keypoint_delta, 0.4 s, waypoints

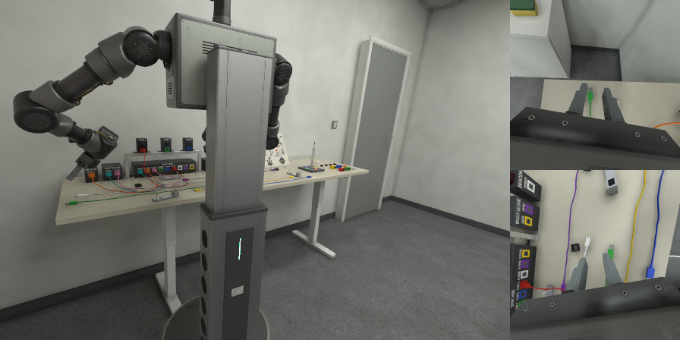R -202 305 1350, 9 86 50, 80 23 -55, 29. L -735 305 959, -58 78 -26, -41 0 91, 29. Base. Camera 429, 1 23 97, 100 -6 0

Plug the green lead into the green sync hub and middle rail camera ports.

R465617504590490496580467481 L501606500501501502500501501
